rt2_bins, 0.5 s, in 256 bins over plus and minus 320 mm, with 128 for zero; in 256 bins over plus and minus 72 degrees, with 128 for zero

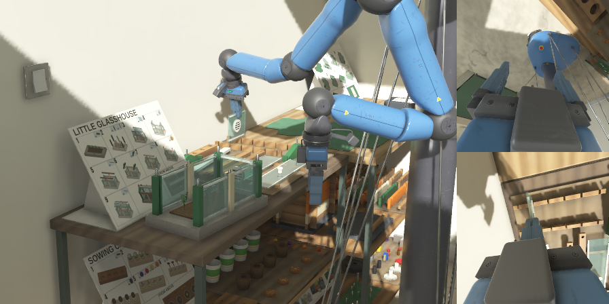R 459 -671 138, -12 -33 -94, -91 42 -3, 3. L 212 251 155, 0 0 -100, 0 -100 0, 94. Base. Camera 301 1917 734, 7 -96 -28, -100 -7 1

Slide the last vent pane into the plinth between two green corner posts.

0 128 128 131 128 128 128 255 128 128 128 128 128 128 0 128 128 128
